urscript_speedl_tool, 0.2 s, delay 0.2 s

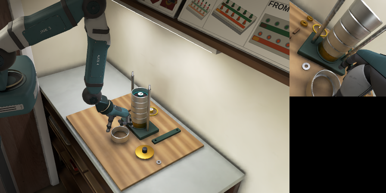R -81 853 976, 0 100 0, 95 0 31, 65, tips 15 -8 124, 15 101 125, 7 44 74. Base. Camera 928, 2 57 82, 100 -3 0

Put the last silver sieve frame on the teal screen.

speedl(in_tool([0.000, 0.003, 0.032, 0.00, 0.00, 0.00]), a=5)
rq_move(83)
set_thumb([0.000, 0.000, 0.000])
set_index([0.000, 0.000, 0.000])
set_middle([0.000, 0.000, 0.000])
set_base([0.000, 0.000, 0.00])
